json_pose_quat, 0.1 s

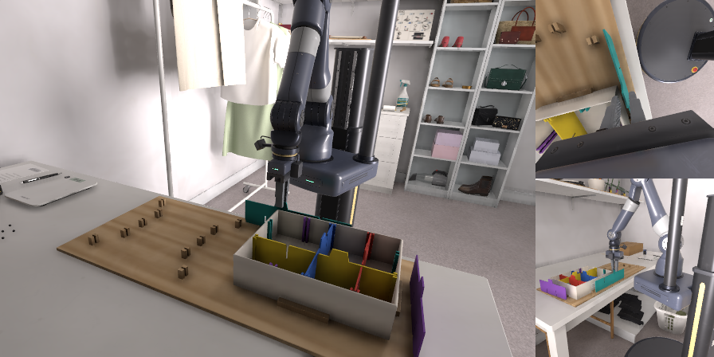R 377 141 102, 0 -1 -100, -94 -33 0, 18. Base. Camera 955 624 452, -68 -64 -36, -69 72 4
{"arm": {"position": [0.377, 0.141, 0.102], "rotation": [0.004, 0.817, -0.577, 0.003], "gripper": 0.018}, "base": [0.000, 0.000, 0.000]}

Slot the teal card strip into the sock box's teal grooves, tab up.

{"arm": {"position": [0.377, 0.141, 0.098], "rotation": [0.003, 0.817, -0.577, 0.004]}}
